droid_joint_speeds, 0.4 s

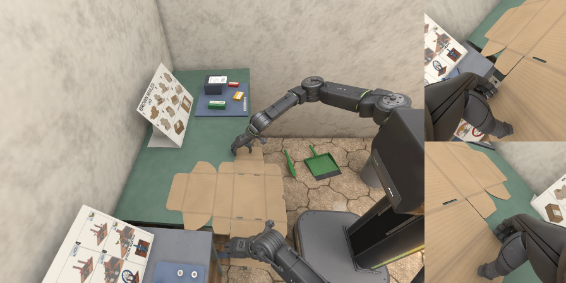R joints 70 52 -82 94 59 -56 39, 578 -229 17, -8 2 -100, 98 18 -7, 59, tips 13 3 105, 18 76 105, 3 73 106, -10 76 102, -23 76 91. L joints 69 50 -80 95 57 -59 42, 577 209 18, -8 -1 -100, -98 17 8, 60, tips 13 -3 105, 18 -76 105, 3 -76 105, -10 -77 102, -24 -77 91. Torso joints 663. Base. Camera 578 416 844, 14 -65 -75, -99 -11 -10

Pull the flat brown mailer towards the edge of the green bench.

[0.00, 0.03, 0.00, 0.05, -0.02, -0.01, 0.03, 0.25, 0.000, 0.000, 0.000, 0.000, 0.000, 0.000, 0.000, 0.010, 0.000, 0.000, 0.000, 0.000, 0.000, 0.000, 0.000, 0.00, 0.03, 0.00, 0.05, -0.02, -0.01, 0.03, 0.26, 0.000, 0.000, 0.000, 0.000, 0.000, 0.000, 0.000, 0.000, 0.000, 0.000, 0.000, 0.000, 0.000, 0.000, 0.000, 0.000, 0.003, 0.000, 0.000]
